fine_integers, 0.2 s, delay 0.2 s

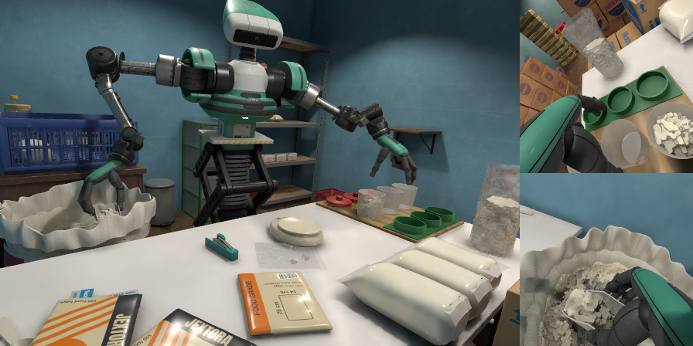R 325 -536 778, 39 7 -92, 18 -98 0, 51, tips 18 12 125, 21 79 126, 4 77 125, -13 76 121, -27 74 109. L 567 284 876, -1 -1 -100, -93 -36 1, 96, tips 15 12 123, 24 -106 124, 6 -106 125, -10 -40 66, -22 -39 60. Base. Camera 1207 -571 1083, -85 49 -22, 48 87 7
32471,-53576,77833,-30250,-2809,-6311,5076,1798,1220,12459,2098,7850,12552,370,7742,12543,-1278,7621,12144,-2720,7442,10924,56733,28436,87579,25819,-17739,-9,9600,1532,1197,12311,2391,-10574,12394,639,-10600,12536,-973,-3996,6594,-2162,-3881,5971,0,0,0

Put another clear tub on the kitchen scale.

32465,-53563,77871,-30256,-2810,-6313,3617,2097,6817,10252,2031,4559,11628,437,5883,12020,-1230,7047,12040,-2708,7208,10919,56879,28564,85712,25829,-17735,-27,9523,1532,897,12361,2391,-10074,12544,639,-10351,12536,-976,-3987,6593,-2126,-3891,5908,3,13,-1
